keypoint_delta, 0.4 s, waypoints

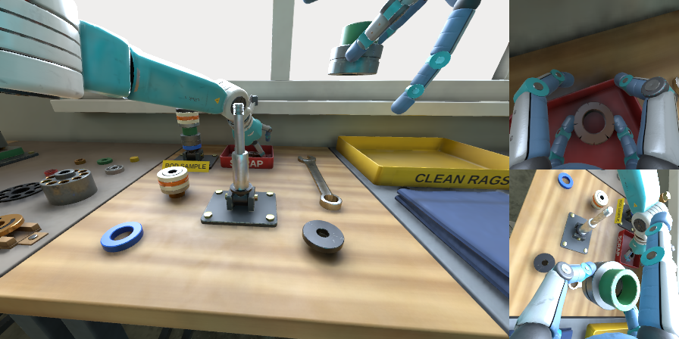R 112 -35 236, -62 71 32, 46 0 89, 47, tips 0 -6 122, 81 0 120, 0 54 123, -76 0 122. L 7 170 566, 30 68 67, 84 -52 15, 67, tips 0 39 123, 39 0 123, 0 -41 123, -41 0 123. Base. Camera 211, 0 41 91, 100 0 0

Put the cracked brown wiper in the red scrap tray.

R500499499507501513493501487t500530474i503500498m500441475r500500500 L500501499497502501504497503t500513500i513500500m500510499r510500499 B500500500
